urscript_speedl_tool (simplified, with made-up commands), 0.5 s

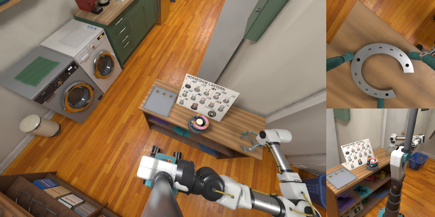R 687 1003 148, 0 100 0, -96 0 29, 128, tips 0 -69 200, 61 35 200, -62 36 200. Base. Camera 1014, -1 91 42, 100 1 0

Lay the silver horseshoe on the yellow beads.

speedl(in_tool([-0.001, 0.001, -0.043, 0.00, 0.00, 0.00]), a=5)
rq_move(99)
set_thumb([0.000, 0.047, -0.002])
set_index([-0.060, -0.035, -0.002])
set_middle([0.060, -0.033, -0.002])
set_base([0.000, 0.000, 0.000])
